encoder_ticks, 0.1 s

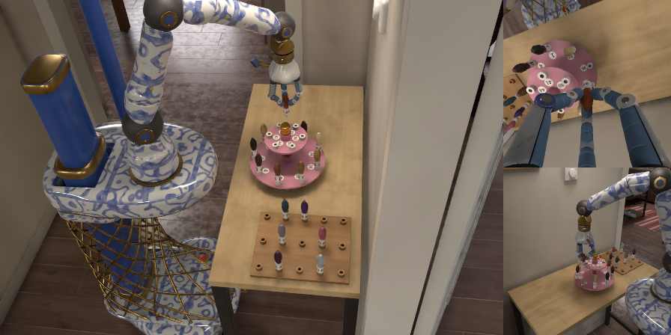R joints -25 16 6 106 -2 58 -12, 425 208 1026, 0 0 -100, 73 69 0, 14, tips 0 -15 146, 12 7 146, -13 7 146. Torso joints 540. Base. Camera 601 -1028 2070, -16 67 -73, 99 15 -9
1765,2225,2113,3255,2025,2713,1914,14,0,-15,146,12,7,146,-13,7,146,540,0,0,2048

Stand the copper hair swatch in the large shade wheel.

1748,2254,2117,3306,2027,2629,1958,1,0,-7,143,3,2,141,-4,1,141,540,0,0,2048
